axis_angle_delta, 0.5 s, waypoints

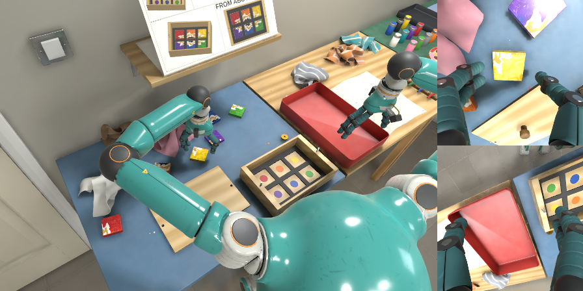R 351 -264 196, 0 0 -100, 0 100 0, 126, tips 0 -75 146, 12 74 147, -12 74 147. L 508 231 50, -1 0 -100, -47 -88 0, 75, tips 0 47 145, 12 -45 147, -12 -46 147. Base. Camera -121 359 862, 60 -19 -78, -26 -97 3

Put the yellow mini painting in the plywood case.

left position: 0.3 0.2 -3.1; rotation: 0.06 0.05 1.00 0.5; gripper: 7.6; thumb: 0.0 0.0 0.0; index: 0.0 -0.1 0.0; middle: 0.0 0.0 0.0
base: 0.0 0.0 0.0
